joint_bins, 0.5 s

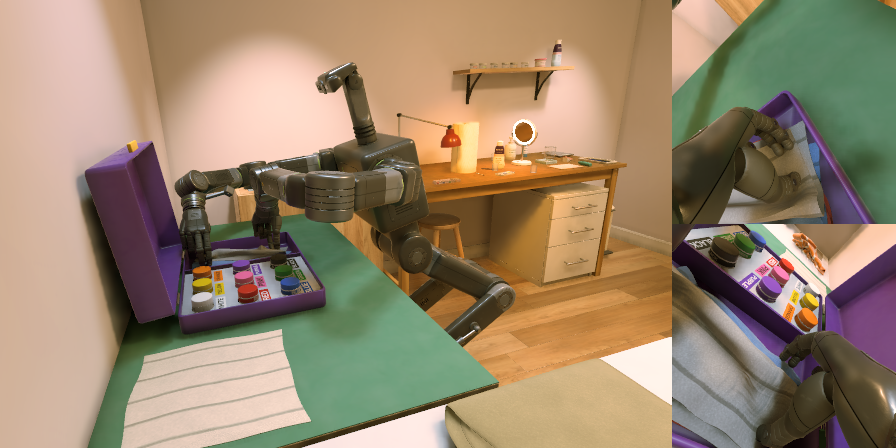R joints 98 12 -79 65 109 -62 -45, 595 78 31, 0 13 -99, 1 99 13, 82, tips 16 -7 122, 24 90 125, 6 90 125, -10 41 66, -22 39 59. L joints 113 42 -95 120 102 -63 -13, 403 73 31, 0 20 -98, 0 98 20, 28, tips 15 -25 124, 24 -68 126, 6 -68 125, -10 -41 66, -21 -39 60. Torso joints 132. Base. Camera 549 1151 440, -28 -91 -31, -95 31 -4

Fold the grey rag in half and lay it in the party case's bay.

128 129 128 131 127 129 130 194 127 136 129 128 128 128 128 128 128 128 128 128 128 128 128 128 129 128 132 126 128 132 75 128 128 128 128 128 128 128 128 128 128 128 128 128 128 128 128 128 128 128
